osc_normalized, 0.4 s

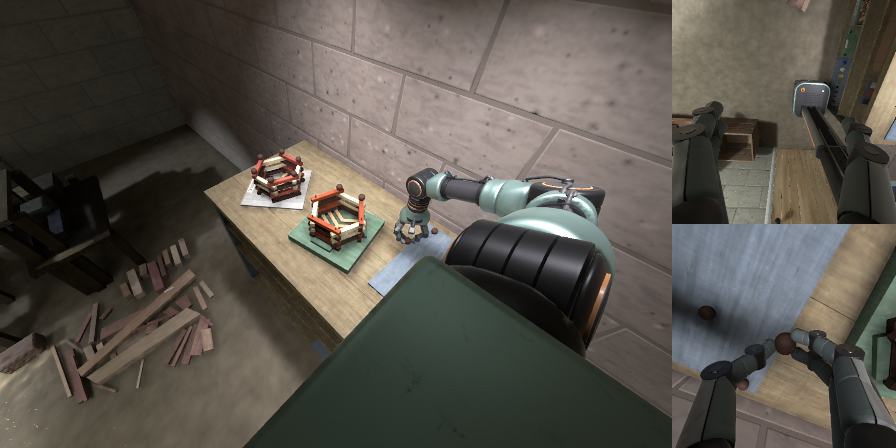R 308 -602 971, -6 2 -100, 88 48 -4, 15, tips 0 -17 145, 12 15 146, -12 15 146. L 380 351 1441, 0 0 -100, 0 -100 0, 126, tips 0 75 145, 12 -74 147, -12 -74 147. Base. Head -45 50. Camera 107 -56 1682, 45 -45 -77, -71 -71 0

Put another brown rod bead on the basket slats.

[0.380, 0.394, 0.406, -0.015, 0.002, 0.004, 1.00, 0.000, -0.007, 0.007, 0.000, 0.007, 0.000, 0.000, 0.007, 0.006, -0.002, 0.001, 0.000, 0.000, 0.000, 0.000, -1.00, 0.000, 0.000, 0.000, 0.000, 0.000, 0.000, 0.000, 0.000, 0.000, 0.000, 0.000, 0.000, 0.000, 0.000]
